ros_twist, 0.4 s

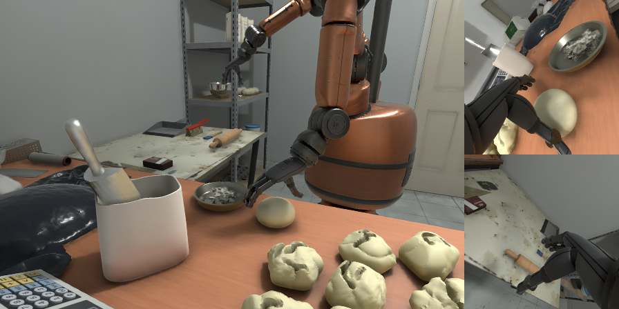R 532 103 279, 0 0 -100, 100 0 0, 81, tips 13 -10 103, 18 89 104, 3 90 105, -11 90 102. L 61 625 43, 5 4 -100, -58 -81 -6, 81, tips 12 31 90, 18 -109 91, 3 -110 92, -11 -110 89. Camera -178 1150 341, 54 -79 -30, -83 -56 0

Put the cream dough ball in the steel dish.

right_twist: {linear: {x: 0.000, y: 0.000, z: 0.000}, angular: {x: 0.00, y: 0.00, z: 0.00}}
right_gripper: {position: 0.081}
right_thumb: {thumb_x: 0.000, thumb_y: 0.000, thumb_z: 0.000}
right_index: {index_x: 0.000, index_y: 0.000, index_z: 0.000}
right_middle: {middle_x: 0.000, middle_y: 0.000, middle_z: 0.000}
right_ring: {ring_x: 0.000, ring_y: 0.000, ring_z: 0.000}
left_twist: {linear: {x: 0.000, y: -0.002, z: -0.051}, angular: {x: 0.00, y: 0.00, z: 0.00}}
left_gripper: {position: 0.081}
left_thumb: {thumb_x: -0.001, thumb_y: -0.021, thumb_z: 0.013}
left_index: {index_x: 0.000, index_y: 0.037, index_z: 0.017}
left_middle: {middle_x: 0.000, middle_y: 0.035, middle_z: 0.017}
left_ring: {ring_x: 0.000, ring_y: 0.035, ring_z: 0.020}
